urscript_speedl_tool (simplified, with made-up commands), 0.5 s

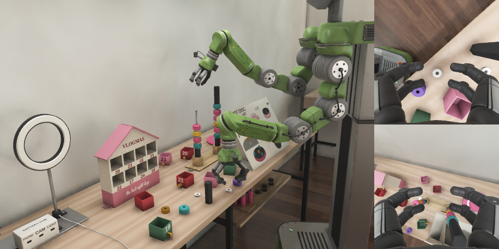R 35 282 1627, -51 85 10, 35 10 93, 49, tips 18 -32 132, 18 32 131, -18 32 131, -18 -32 131. L 152 624 1206, 2 99 -15, -99 0 -15, 46, tips 18 31 131, 18 -31 131, -18 -31 130, -18 31 130. Base. Camera 674, -1 29 96, 100 4 0

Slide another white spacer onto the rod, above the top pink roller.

right: speedl(in_tool([-0.011, 0.278, -0.018, -0.09, -0.10, 0.21]), a=5)
right: rq_move(155)
right: set_thumb([0.000, 0.000, 0.000])
right: set_index([0.000, 0.000, 0.000])
right: set_middle([0.000, 0.000, 0.000])
right: set_ring([0.000, 0.000, 0.000])
left: speedl(in_tool([0.000, 0.000, 0.000, 0.00, 0.00, 0.00]), a=5)
left: rq_move(161)
left: set_thumb([0.000, 0.000, 0.000])
left: set_index([0.000, 0.000, 0.000])
left: set_middle([0.000, 0.000, 0.000])
left: set_ring([0.000, 0.000, 0.000])
set_base([0.000, 0.000, 0.000])
